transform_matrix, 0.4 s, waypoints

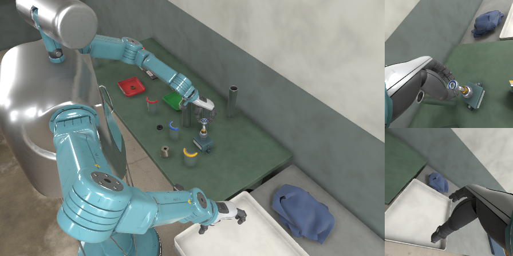R 345 -450 1135, 0 0 -100, 100 0 0, 96, tips 15 -12 123, 21 106 124, 4 106 125. L 519 79 1022, 0 0 -100, -97 25 0, 24, tips 15 -25 125, 24 -63 125, 6 -64 125. Base. Camera 102 -810 1974, 26 65 -72, 93 -35 2
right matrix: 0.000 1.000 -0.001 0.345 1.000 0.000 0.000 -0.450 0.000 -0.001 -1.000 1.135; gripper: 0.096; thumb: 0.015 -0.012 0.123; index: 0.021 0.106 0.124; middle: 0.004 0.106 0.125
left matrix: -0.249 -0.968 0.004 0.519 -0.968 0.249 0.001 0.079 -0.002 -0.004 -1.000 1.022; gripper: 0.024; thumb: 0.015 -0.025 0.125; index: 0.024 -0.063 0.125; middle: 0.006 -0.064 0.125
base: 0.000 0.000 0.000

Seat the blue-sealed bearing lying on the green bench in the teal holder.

left matrix: -0.251 -0.968 -0.001 0.519 -0.968 0.251 -0.005 0.077 0.005 -0.001 -1.000 1.001; gripper: 0.009; thumb: 0.016 -0.033 0.123; index: 0.023 -0.059 0.124; middle: 0.007 -0.062 0.124
